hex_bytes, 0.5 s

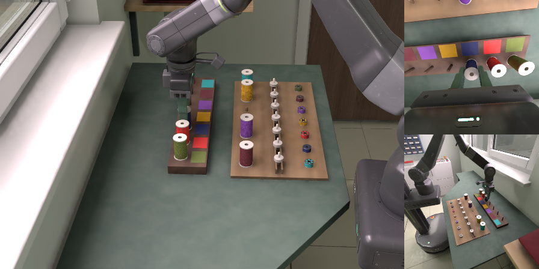R -61 741 1168, 0 100 0, -7 0 -100, 31. Camera 813, -1 57 82, 100 2 0

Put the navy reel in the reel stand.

7FF80182B7FC80B7FE9B5
